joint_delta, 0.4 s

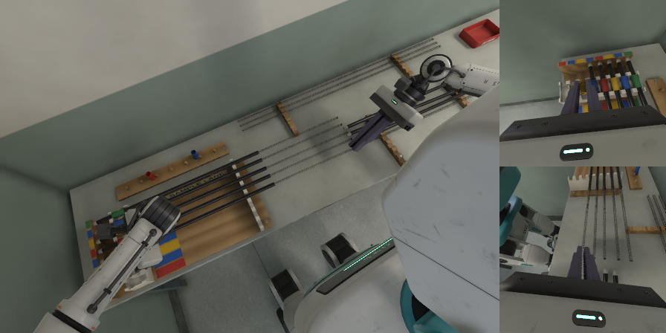R joints 46 78 -57 106 -55 70 -64, 372 -245 71, -7 71 -70, 97 -12 -21, 6. L joints 112 57 -129 116 64 -100 -39, 420 455 93, 8 68 -73, 99 -11 0, 16. Torso joints 269. Base. Camera 201 147 775, 37 -13 -92, -50 -86 -8

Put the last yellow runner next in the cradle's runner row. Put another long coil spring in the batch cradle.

R552413458551419448634494 L491481479496488505523496 B500500500
